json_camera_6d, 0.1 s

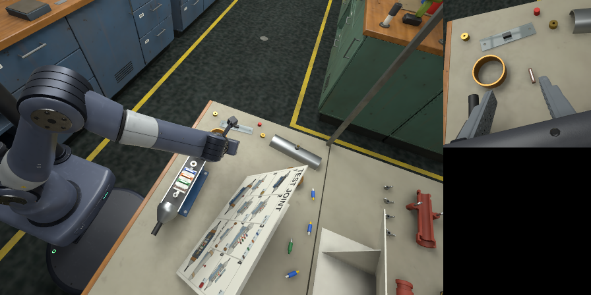R 18 -20 800, 21 -8 98, 95 27 -18, 58. Base. Camera 785, 8 -56 -83
{"arm": {"position": [0.018, -0.020, 0.800], "rotation": [0.252, -0.959, -0.133, 0.946, 0.273, -0.177], "gripper": 0.058}, "base": [0.000, 0.000, 0.000]}

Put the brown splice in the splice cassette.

{"arm": {"position": [0.045, -0.020, 0.840], "rotation": [0.261, -0.954, -0.150, 0.946, 0.283, -0.158], "gripper": 0.058}, "base": [0.000, 0.000, 0.000]}
